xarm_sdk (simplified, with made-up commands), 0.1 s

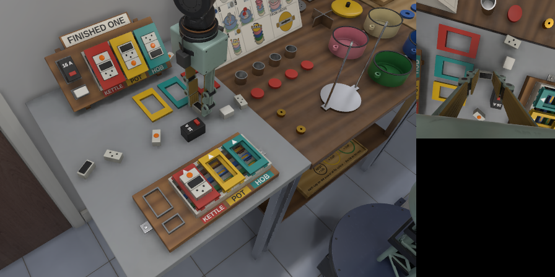R 432 -660 35, 0 0 -100, -11 99 0, 42. Base. Camera 829 -112 747, -38 -48 -79, -80 61 1
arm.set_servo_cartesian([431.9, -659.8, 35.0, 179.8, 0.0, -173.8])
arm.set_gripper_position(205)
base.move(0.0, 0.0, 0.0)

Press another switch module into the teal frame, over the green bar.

arm.set_servo_cartesian([432.8, -650.4, 57.1, 180.2, -0.4, -170.8])
arm.set_gripper_position(159)
base.move(-0.1, 0.0, 0.0)
